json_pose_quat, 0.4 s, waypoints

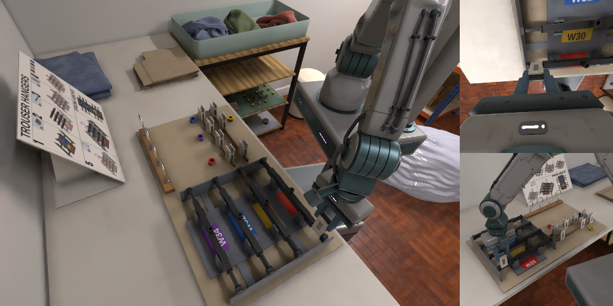R 313 417 124, 0 1 -100, 29 -96 -1, 29. Base. Camera 602 630 647, -16 -64 -75, -98 20 4
{"arm": {"position": [0.313, 0.417, 0.124], "rotation": [0.006, -0.989, -0.148, -0.002], "gripper": 0.029}, "base": [0.000, 0.000, 0.000]}

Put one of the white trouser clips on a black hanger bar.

{"arm": {"position": [0.313, 0.417, 0.097], "rotation": [0.005, -0.989, -0.150, -0.002], "gripper": 0.019}}
